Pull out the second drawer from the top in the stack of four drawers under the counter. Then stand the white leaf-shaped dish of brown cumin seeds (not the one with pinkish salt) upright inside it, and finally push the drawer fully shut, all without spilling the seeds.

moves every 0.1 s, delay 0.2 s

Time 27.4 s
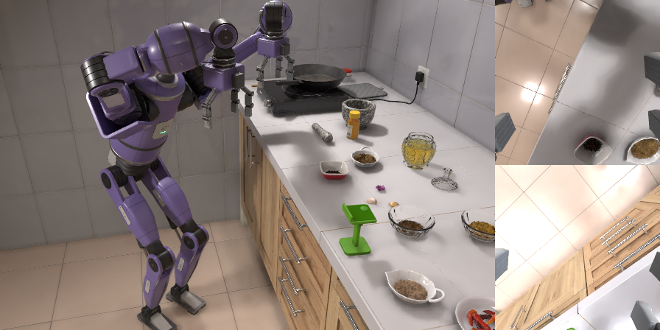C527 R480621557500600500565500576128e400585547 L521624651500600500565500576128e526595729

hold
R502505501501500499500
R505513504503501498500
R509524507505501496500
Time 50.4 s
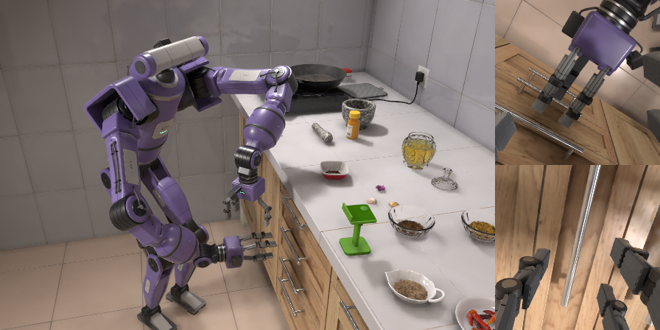C527 R516760586598505522504400501060e403696550 L498725581502600502415501553127e529622646

hold
hold
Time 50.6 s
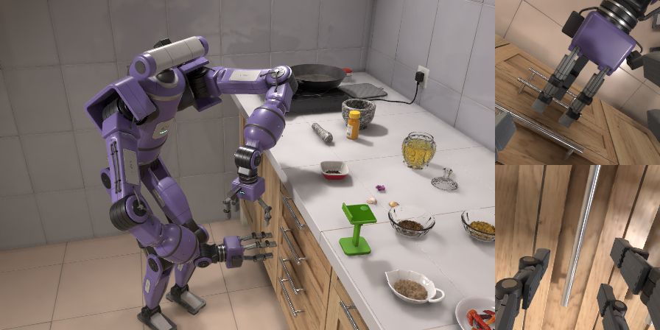C527 R516760586598505522504400501060e403696550 L498726581502600502415501553127e529622646

hold
hold
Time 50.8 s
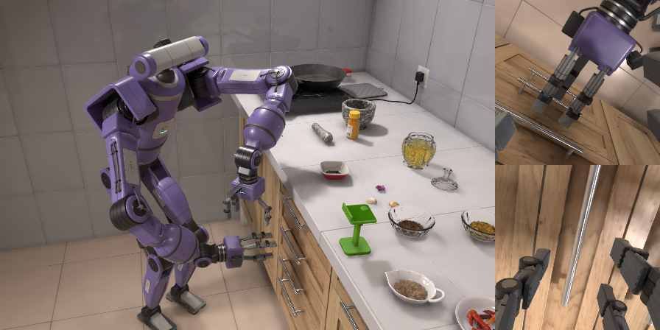C527 R516760586598505522504400501060e403696550 L498726581502600502415501553127e529622646

done
